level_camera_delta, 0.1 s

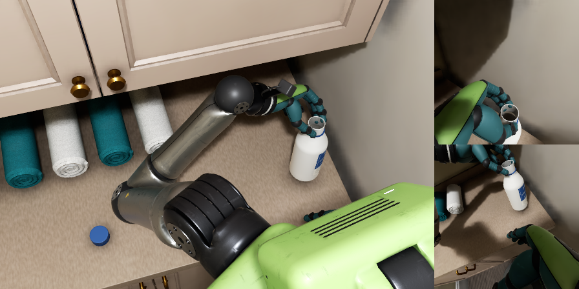R 205 863 292, -76 64 -11, 24 44 86, 96, tips 15 -12 123, 21 106 124, 4 106 125, -13 107 122, -28 104 102. L 236 830 535, 63 69 -36, -47 -3 -88, 27, tips 16 -24 124, 24 -66 126, 6 -67 125, -10 -43 56, -22 -42 51. Camera 1894, 3 86 50, 100 -3 0

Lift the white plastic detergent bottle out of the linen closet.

R502500500500500501500t500500500i500500500r500500500 L502500501500500500485t505458481i496523492m499522489r500500500l500500500
